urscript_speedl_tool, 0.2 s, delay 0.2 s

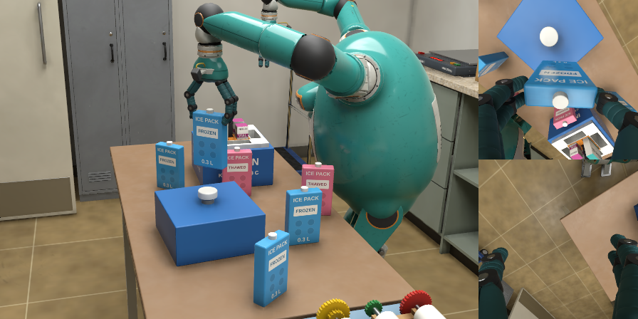R 112 407 2192, 0 100 0, -24 0 -97, 126, tips 0 -75 146, 12 74 147, -12 74 147. L -65 402 1406, 1 100 -1, -89 1 45, 79, tips 0 51 145, 12 -45 147, -12 -45 147. Base. Camera 1504, 0 34 94, 100 -1 0

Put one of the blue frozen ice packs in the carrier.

speedl(in_tool([0.000, 0.000, 0.000, 0.00, 0.00, 0.00]), a=5) # right
rq_move(0) # right
set_thumb([0.000, 0.000, 0.000]) # right
set_index([0.000, 0.000, 0.000]) # right
set_middle([0.000, 0.000, 0.000]) # right
speedl(in_tool([-0.178, 0.137, -0.037, 0.01, 0.00, 0.58]), a=5) # left
rq_move(126) # left
set_thumb([0.000, 0.000, 0.000]) # left
set_index([0.000, 0.000, 0.000]) # left
set_middle([0.000, 0.000, 0.000]) # left
set_base([0.000, 0.000, 0.00])
